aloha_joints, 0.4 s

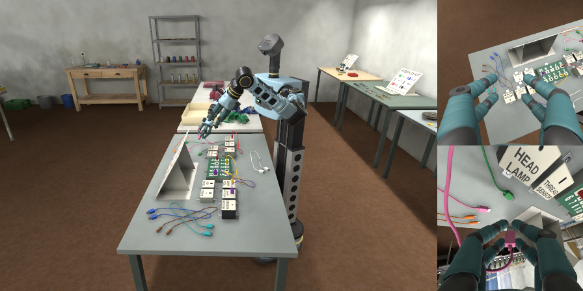R joints -47 76 11 122 51 -24 -62, 422 -315 135, 60 30 -74, -24 95 19, 4, tips 19 -10 132, 19 10 131, -19 14 132, -19 -15 132. L joints 86 57 -46 71 -88 99 -119, 575 361 503, 39 -40 -83, -71 -70 0, 40, tips 19 28 131, 19 -28 131, -19 -28 131, -19 28 131. Torso joints 812. Base. Camera 977 1372 888, -34 -84 -43, -92 38 -2
[1.507, 0.990, -0.800, 1.242, -1.531, 1.730, -2.084, 0.36, 0.019, 0.028, 0.131, 0.019, -0.028, 0.131, -0.019, -0.028, 0.131, -0.019, 0.028, 0.131, -0.824, 1.322, 0.196, 2.137, 0.893, -0.420, -1.078, 0.04, 0.019, -0.010, 0.132, 0.019, 0.010, 0.131, -0.019, 0.014, 0.132, -0.019, -0.015, 0.132, 0.812, 0.000, 0.000, 0.000]

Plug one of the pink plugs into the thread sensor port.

[1.510, 0.985, -0.802, 1.235, -1.534, 1.731, -2.087, 0.36, 0.019, 0.028, 0.131, 0.019, -0.028, 0.131, -0.019, -0.028, 0.131, -0.019, 0.028, 0.131, -0.746, 1.447, -0.159, 1.914, 0.860, 0.388, -1.052, 0.04, 0.019, -0.010, 0.132, 0.019, 0.010, 0.131, -0.019, -0.024, 0.108, -0.019, 0.024, 0.107, 0.811, 0.000, 0.000, 0.000]
